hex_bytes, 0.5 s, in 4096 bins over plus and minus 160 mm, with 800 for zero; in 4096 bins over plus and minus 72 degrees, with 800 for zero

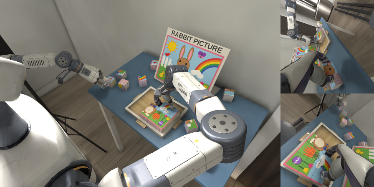R 57 680 533, 23 95 -21, -70 31 65, 54, tips 15 12 124, 23 81 126, 6 82 125, -10 40 66, -22 39 60. L -278 651 697, 32 86 40, -78 0 62, 40, tips 15 -18 124, 23 -73 125, 6 -73 125, -10 -41 57, -22 -41 51. Base. Camera 1588, -7 73 68, 100 10 0

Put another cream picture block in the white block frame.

80282776A8008008006F280080080080080080080080080080080080080080080065B43A7F9739A105D8BCC8008008008008008008008008008017EA7F7800800800800800800
